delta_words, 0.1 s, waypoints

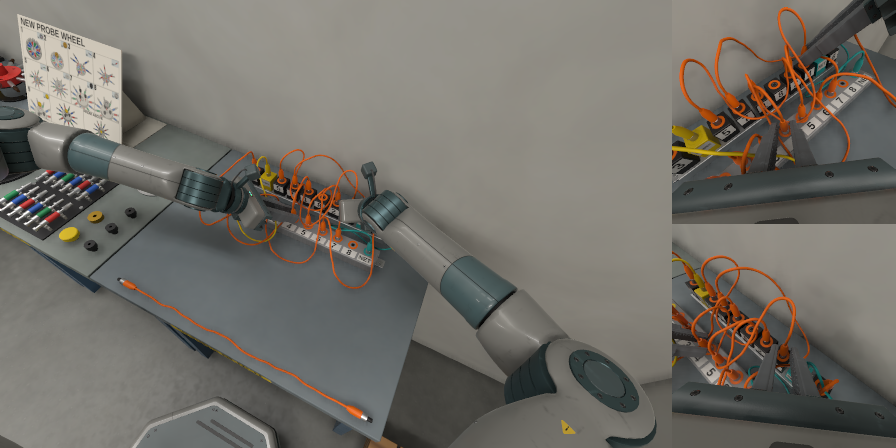R 95 592 521, -11 71 70, 99 1 15, 22. L -72 625 505, 61 70 37, 52 0 -86, 22. Base. Camera 682, 6 79 61, 100 -8 0

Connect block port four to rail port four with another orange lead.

R right 1 up 13 near 5 tipaway 0 L left 4 up 11 near 2 tipaway 0 open 1 B501499499
